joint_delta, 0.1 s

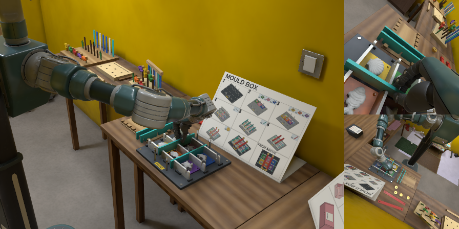R joints 63 83 -85 87 129 -58 -88, 436 -394 62, 3 1 -100, 30 95 2, 1, tips 15 38 124, 24 54 126, 7 55 125, -10 42 56, -22 42 51. Torso joints 704. Base. Camera -521 -1031 833, 71 50 -50, 59 -81 2

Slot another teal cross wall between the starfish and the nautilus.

R497498499497502502496499t502515494i498491496m499494497r500500500l501499501 B500500500
